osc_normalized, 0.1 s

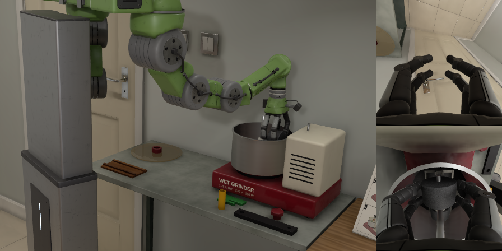R 658 -99 211, 1 -5 -100, -95 -32 0, 64, tips 18 -41 146, 18 40 146, -18 40 146, -18 -41 146. L 260 667 384, 15 40 -91, -51 81 27, 26, tips 19 21 147, 18 -21 147, -18 -21 147, -18 21 147. Base. Camera -639 -1288 784, 58 76 -30, 80 -60 3

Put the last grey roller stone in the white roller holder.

[-0.005, 0.002, -0.004, 0.000, 0.000, 0.000, 0.22, 0.000, 0.000, 0.000, 0.000, 0.000, 0.000, 0.000, 0.000, 0.000, 0.000, 0.000, 0.000, 0.000, 0.000, 0.000, 0.000, 0.000, 0.000, 0.58, 0.000, 0.000, 0.000, 0.000, 0.000, 0.000, 0.000, 0.000, 0.000, 0.000, 0.000, 0.000, 0.000, 0.000, 0.000]
